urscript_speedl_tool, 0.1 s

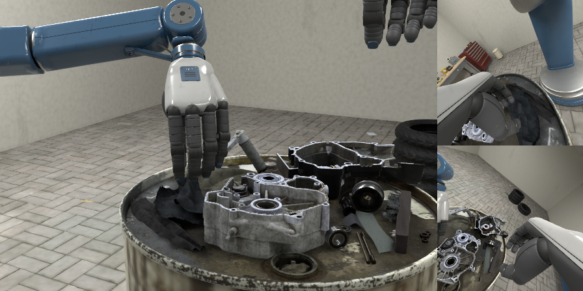R 218 32 696, 0 100 0, 46 0 89, 42, tips 21 35 177, 30 99 178, 6 98 178, -18 99 173, -39 103 155. L -66 280 871, 0 100 -1, -16 1 99, 46, tips 21 -33 176, 30 -100 178, 6 -100 178, -18 -101 173, -39 -104 155. Camera 366, 0 27 96, 100 0 0

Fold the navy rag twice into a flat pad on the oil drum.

speedl(in_tool([0.000, 0.000, 0.000, 0.00, 0.00, 0.00]), a=5) # right
rq_move(176) # right
set_thumb([0.000, 0.000, 0.000]) # right
set_index([0.000, 0.000, 0.000]) # right
set_middle([0.000, 0.000, 0.000]) # right
set_ring([0.000, 0.000, 0.000]) # right
set_little([0.000, 0.000, 0.000]) # right
speedl(in_tool([0.002, 0.003, 0.046, 0.00, 0.00, 0.00]), a=5) # left
rq_move(169) # left
set_thumb([0.000, 0.000, 0.000]) # left
set_index([0.000, 0.000, 0.000]) # left
set_middle([0.000, 0.000, 0.000]) # left
set_ring([0.000, 0.000, 0.000]) # left
set_little([0.000, 0.000, 0.000]) # left
